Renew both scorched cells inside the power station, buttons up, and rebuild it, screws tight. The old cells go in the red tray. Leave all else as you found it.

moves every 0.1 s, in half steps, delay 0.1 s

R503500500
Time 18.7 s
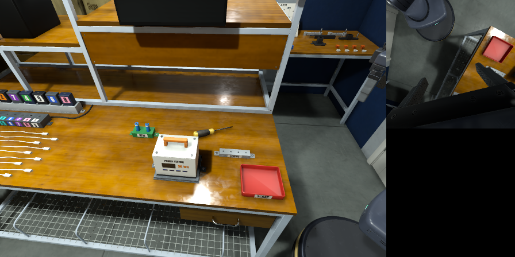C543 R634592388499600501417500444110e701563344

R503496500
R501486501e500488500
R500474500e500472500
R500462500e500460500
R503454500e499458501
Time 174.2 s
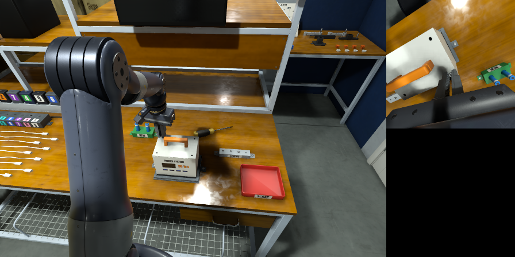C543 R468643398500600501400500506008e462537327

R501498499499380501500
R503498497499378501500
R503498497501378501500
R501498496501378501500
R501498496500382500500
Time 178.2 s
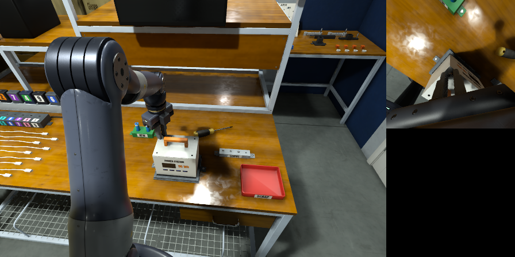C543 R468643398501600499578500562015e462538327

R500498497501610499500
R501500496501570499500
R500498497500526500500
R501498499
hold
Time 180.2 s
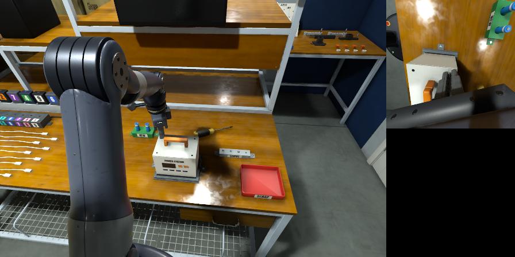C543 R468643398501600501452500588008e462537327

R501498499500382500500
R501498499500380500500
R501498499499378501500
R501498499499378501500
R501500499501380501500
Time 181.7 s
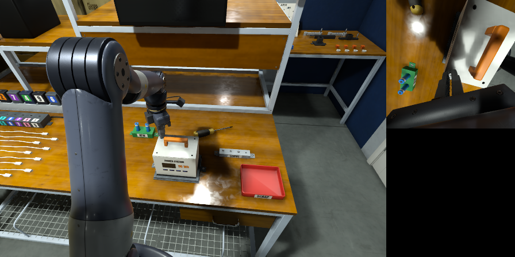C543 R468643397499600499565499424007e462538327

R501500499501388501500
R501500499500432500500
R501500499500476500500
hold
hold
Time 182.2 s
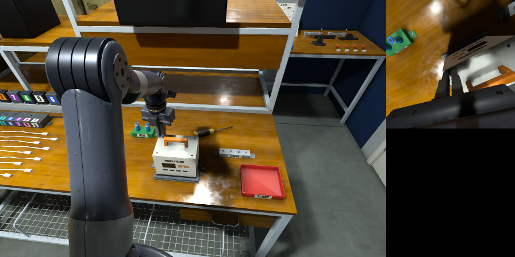C543 R468643397500600499595500469007e462538327

R501500499500550500510
R501500499500598500508
R500500497500620500500
R500498497500618497500
R501498499500620497500
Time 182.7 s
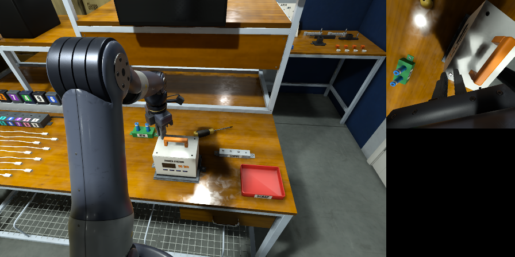C543 R468643397499600499543500410015e462538327

R501498499500620500500
R501498499500620500500
R501498499501618499500
R500498500501618499500
R499498499500620500500
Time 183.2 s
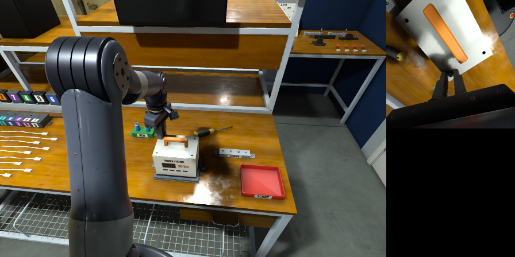C543 R468643397499600501447500415015e462537327

R500500497500620500500
R501500499499620499500
R501498499499620499500
R501498499500620500500
R501498499501622499500
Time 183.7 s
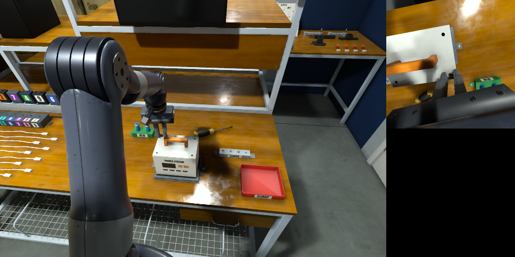C543 R468643398500600501403500522015e462537327

R501498499501620499500
R500498497500620500500
R501500496500618500500
R501500499500618500500
R501498499500618500500
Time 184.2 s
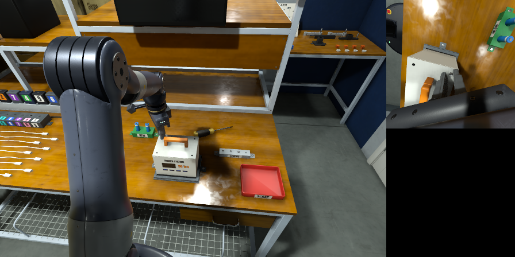C543 R468643397501600500466500594015e462537326

R501498499501622499500
R501498499500622497500
R500500497499620499500
R501500499500620500500
R501498499501620499500
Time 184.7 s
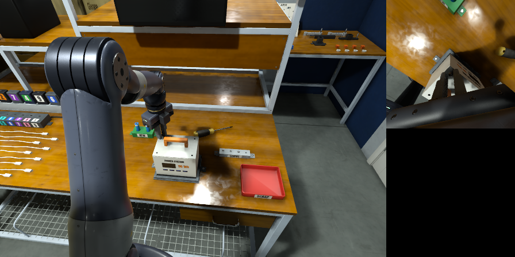C543 R468643397501600499578500562015e462538327

R500498497501610499500
R500500497500570500500
R501500499500524500500
R501498499
R500498497500500500500
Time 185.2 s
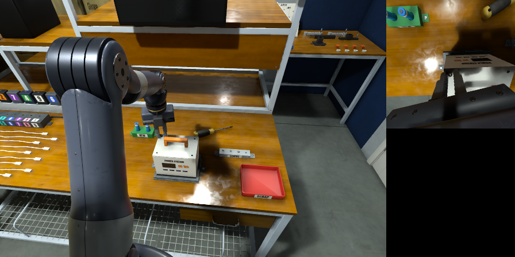C543 R468643398500600499599500514015e462538327

R500498497500500500485
hold
hold
hold
R501500499500492500500
R501500499500450500500
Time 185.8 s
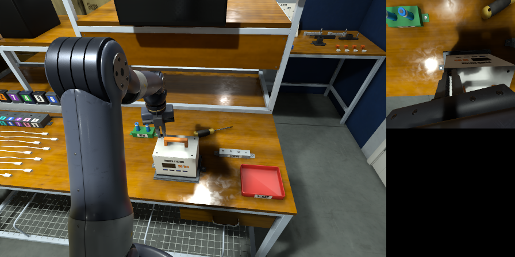C543 R468643397501600499599500514008e462538327

R501500499500406500500
R501500499501386501500
R501500499500380503500
R501500499499378501500
R501500499500380500500
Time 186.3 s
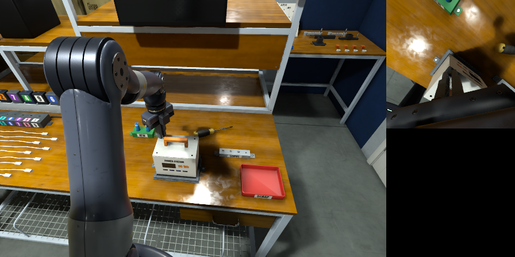C543 R468643397501600500549500587008e462538327

R501500499500382500500
R501500499499380501500
R501500499499380501500
R501500499500378503500
R500500497501380501500
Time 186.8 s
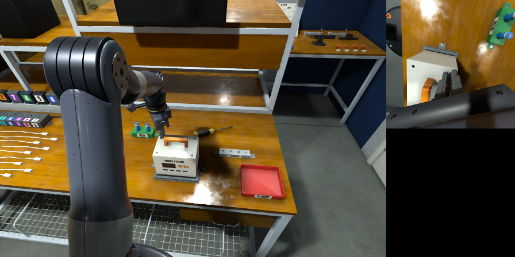C543 R468643398501600500443500582008e462537327

R500500497501378501500
R500500497500380500500
R500500497499382501500
R500500497499380501500
R500500497500380500500
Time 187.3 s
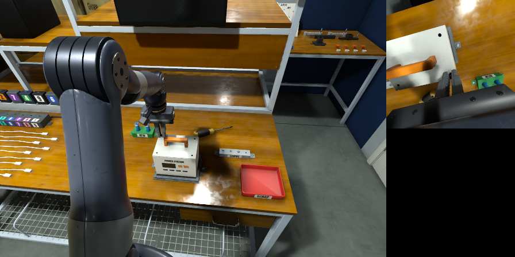C543 R468643398500600501400500496008e462537326

R500500497500380500500
R501500499500380500500
R501500499499378501500
R503500497500378503500
R503500497501380501500
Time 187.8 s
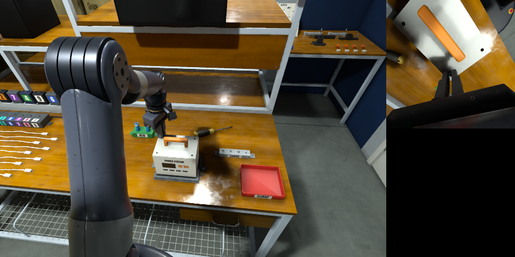C543 R468643398499600499471499404008e462538327

R503500497501380501500
R501500499500380500500
R501500499500378500500
R501500499500382500500
R501500499501390501500
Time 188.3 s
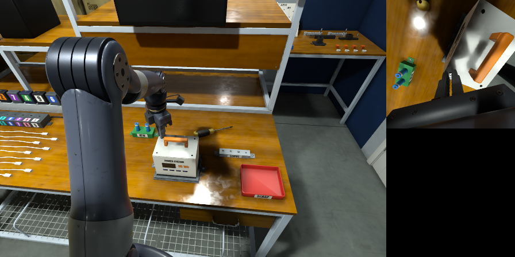C543 R468643397500600499566499425008e462538327

R501500499501432501500
R501500499500476500500
hold
hold
R501500499500550500510
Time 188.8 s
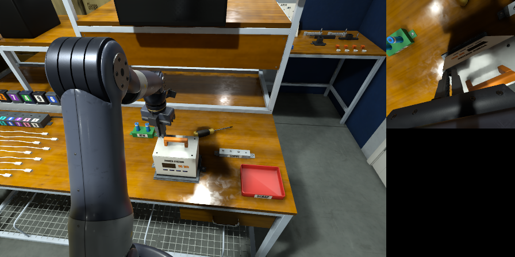C543 R468643397500600499595499469008e462538327

R501500499500600500507
R501500499500618500500
R500498497501620499500
R500498497500618497500
R500498500499620499500
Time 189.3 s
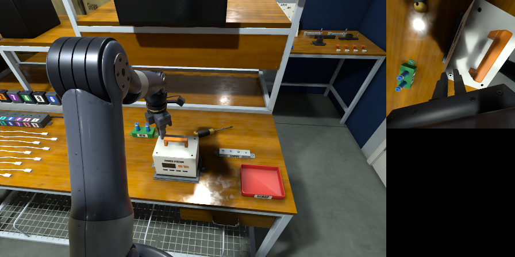C543 R468643397499600500533500406015e462538327

R500498500500620500500
R501498499501620499500
R501498499501618499500
R501498499500620500500
R501500499500618500500
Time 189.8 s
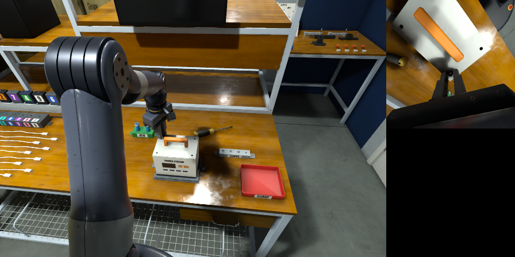C543 R468643398499600501429500430015e462537326

R501500499499618499500
R500498497499620499500
R501498499501618499500
R501498499501618499500
R501498499500620500500
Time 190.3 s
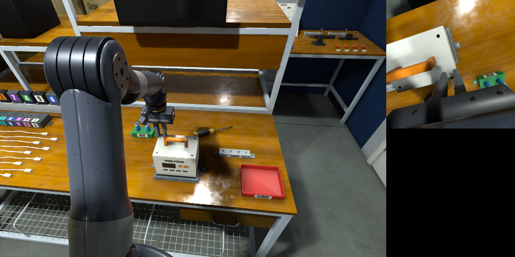C543 R468643398500600501406500533015e462537326

R501500499500618500500
R501500499501622499500
R500498497501622499500
R500498497500620500500
R501498499500620500500
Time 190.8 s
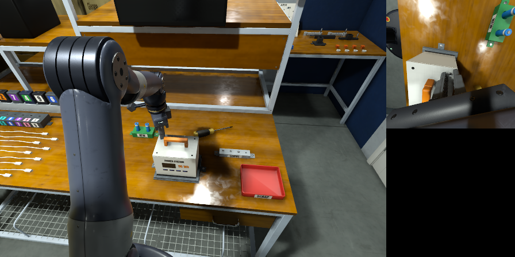C543 R468643398501600501478499597015e462537326

R501500499500620500500
R500500497499620499500
R500498497499620499500
R501498499501620499500
R503498497501614499500
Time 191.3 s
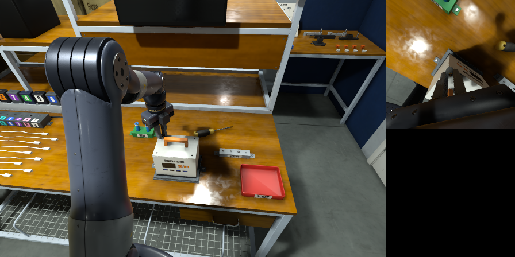C543 R468643398501600499584500554015e462538327

R500500497500572500500
R500500497500524500500
hold
R501498499
R501498499500500500485
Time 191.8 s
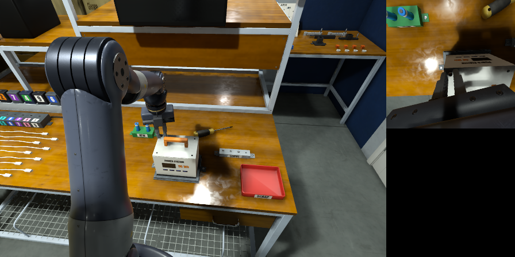C543 R468643397500600499599500514015e462538327

hold
hold
hold
R501498499500490500500
R501498499500450500500
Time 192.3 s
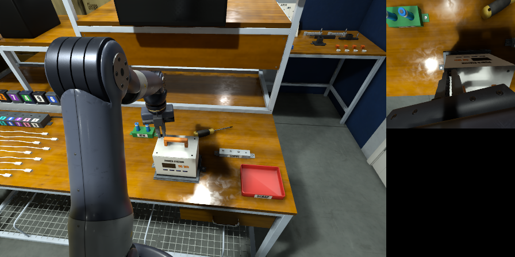C543 R468643397500600499599500513008e462538327

R501498499500406500500
R501498499501386501500
R501498499501380501500
R501498499500380500500
R501498499499378501500
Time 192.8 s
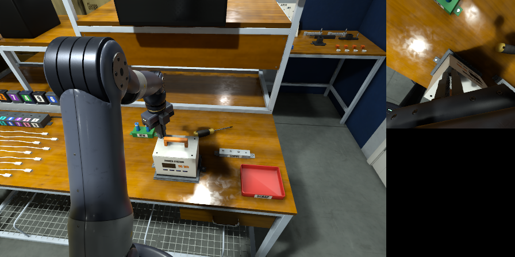C543 R468643397501600500559499581007e462537327

R501498499499380501500
R501500499501382501500
R501500499501378501500
R500498497500378500500
R500500497499380501500
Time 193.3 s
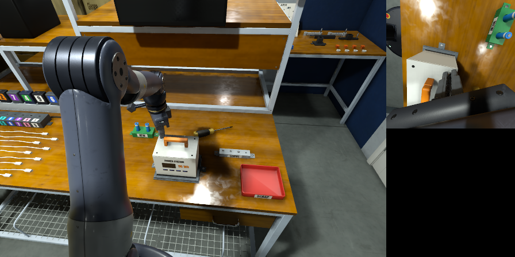C543 R468643398501600501443499582007e462537326

R500500497499380501500
R500500497500382500500
R500500497500380500500
R500500497499380501500
R500500497499380501500
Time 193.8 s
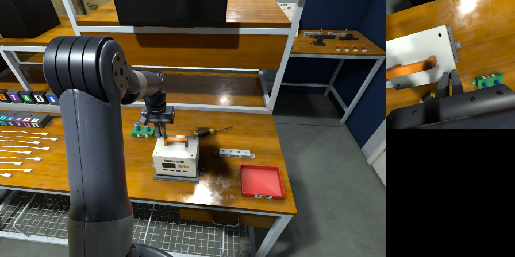C543 R468643398500600501401500483007e462537326

R500500497500382503500
R503500497501380501500
R503500497500382500500
R503500497500382500500
R501500499500382500500
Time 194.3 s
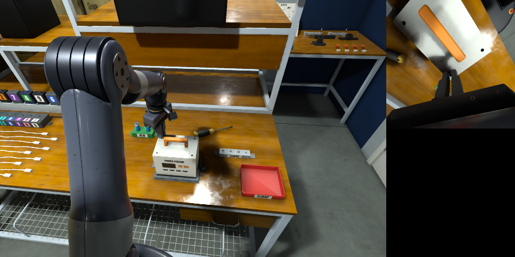C543 R468643398499600500471500404007e462537327

R501500499500378500500
R501500499500380500500
R501500499501380501500
R501500499500382503500
R501500499499386501500
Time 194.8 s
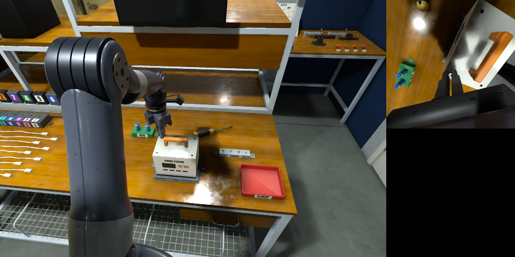C543 R468643397500600499574500433007e462538327

R501500499500430500500
hold
hold
hold
R501500499500550500510
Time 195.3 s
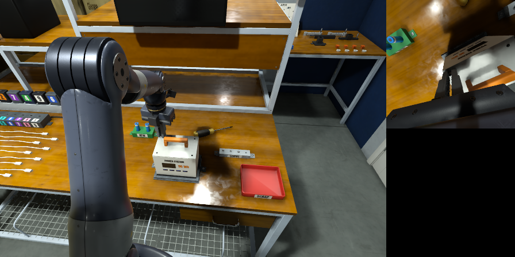C543 R468643397500600499595499469007e462538327

R501500499500600500508
R501500499501618499500
R501498499501620499500
R500498497500618500500
R501498499500618500500
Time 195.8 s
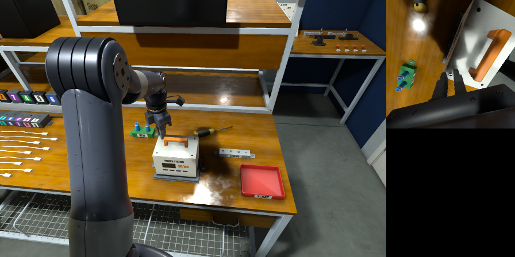C543 R468643397499600500532500405015e462538327

R500498500499620499500
R500498500499618499500
R501498499500620497500
R501498499501622499500
R500500497501622499500
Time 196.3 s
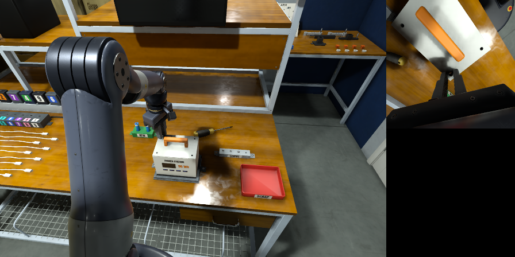C543 R468643398500600500430500429015e462537326

R501500499500622500500
R501498499500618500500
R501498499500620500500
R500498497500620500500
R500498497500618500500
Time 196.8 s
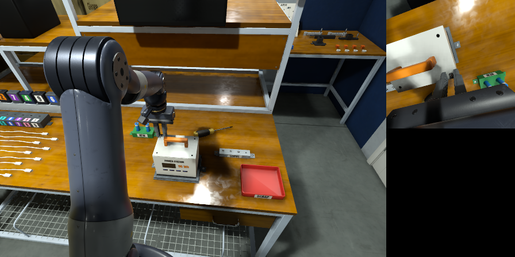C543 R468643398500600501406500533015e462537326

R501498499500620497500
R501500499500618497500
R501500499500620500500
R501498499500620500500
R501498499501620499500
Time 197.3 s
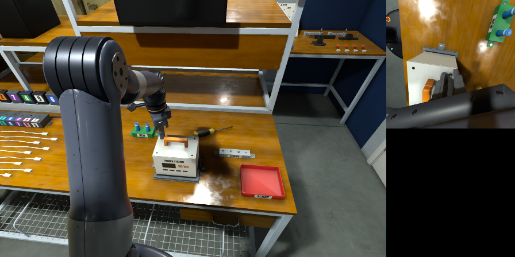C543 R468643397501600500489500599015e462537327

R500500497501620499500
R500500497500622500500
R501498499500620500500
R501498499500618497500
R500498497499612499500
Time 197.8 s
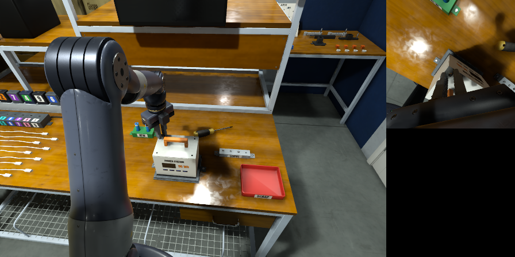C543 R468643398501600499578500563015e462538327

R500500497500570500500
R503500497500526500500
hold
hold
R500498497500500500485
